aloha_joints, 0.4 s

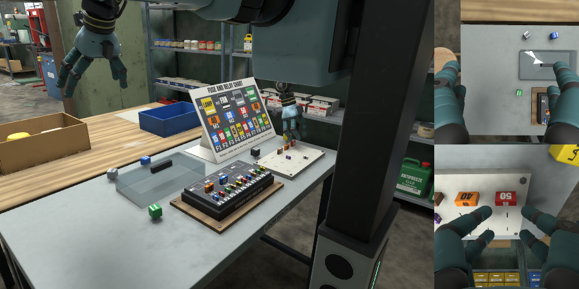R joints 52 75 -97 87 -93 67 -77, 276 -457 65, -38 0 -93, 0 -100 0, 35, tips 19 -26 131, 19 26 131, -19 26 131, -19 -25 131. L joints 113 86 -110 136 -108 74 -37, 436 293 368, 45 0 -89, 0 -100 0, 112, tips 19 66 131, 19 -66 131, -19 -66 131, -19 66 131. Torso joints 861. Base. Camera -220 600 491, 62 -69 -38, -74 -67 0
[1.967, 1.502, -1.914, 2.374, -1.884, 1.288, -0.653, 1.00, 0.019, 0.066, 0.131, 0.019, -0.066, 0.131, -0.019, -0.066, 0.131, -0.019, 0.066, 0.131, 0.901, 1.307, -1.693, 1.521, -1.629, 1.172, -1.338, 0.31, 0.019, -0.026, 0.131, 0.019, 0.026, 0.131, -0.019, 0.026, 0.131, -0.019, -0.025, 0.131, 0.861, 0.000, 0.000, 0.000]

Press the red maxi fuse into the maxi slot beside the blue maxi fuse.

[1.968, 1.501, -1.913, 2.373, -1.882, 1.289, -0.654, 1.00, 0.019, 0.066, 0.131, 0.019, -0.066, 0.131, -0.019, -0.066, 0.131, -0.019, 0.066, 0.131, 0.921, 1.286, -1.733, 1.498, -1.619, 1.152, -1.339, 0.32, 0.019, -0.025, 0.131, 0.019, 0.026, 0.131, -0.019, 0.025, 0.131, -0.019, -0.025, 0.131, 0.861, 0.000, 0.000, 0.000]
